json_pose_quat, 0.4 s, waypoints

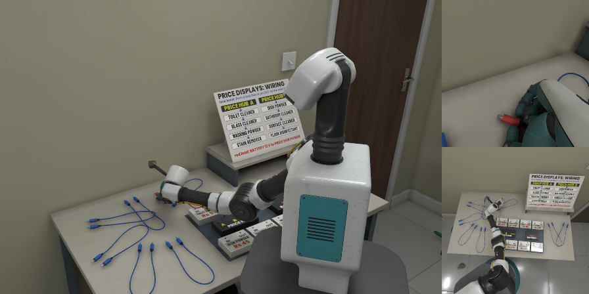R 631 -492 -1, 50 2 -87, 6 -100 1, 9, tips 18 30 106, 18 64 108, 7 44 74, -10 40 66, -21 39 59. Base. Camera -4 838 899, 25 -87 -42, -96 -29 2
{"arm": {"position": [0.631, -0.492, -0.001], "rotation": [0.005, -0.966, -0.029, -0.259], "gripper": 0.009, "thumb": [0.018, 0.030, 0.106], "index": [0.018, 0.064, 0.108], "middle": [0.007, 0.044, 0.074], "ring": [-0.010, 0.040, 0.066], "little": [-0.021, 0.039, 0.059]}, "base": [0.000, 0.000, 0.000]}

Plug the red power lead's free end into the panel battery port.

{"arm": {"position": [0.631, -0.492, -0.005], "gripper": 0.008, "thumb": [0.017, 0.032, 0.106], "index": [0.017, 0.062, 0.108], "middle": [0.007, 0.043, 0.073]}}
